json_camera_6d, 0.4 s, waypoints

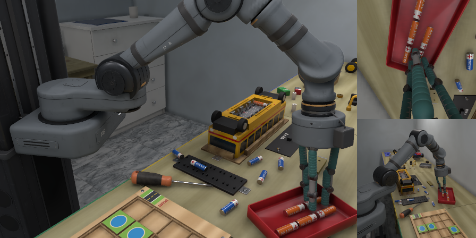R 304 179 649, 9 96 26, -99 6 11, 28. Base. Camera 461, 0 -91 -42
{"arm": {"position": [0.304, 0.179, 0.649], "rotation": [-0.095, 0.263, -0.960, -0.992, 0.060, 0.115], "gripper": 0.028}, "base": [0.000, 0.000, 0.000]}

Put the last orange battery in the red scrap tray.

{"arm": {"position": [0.298, 0.082, 0.664], "rotation": [0.265, 0.283, -0.922, -0.952, 0.228, -0.203], "gripper": 0.028}, "base": [0.000, 0.000, 0.000]}
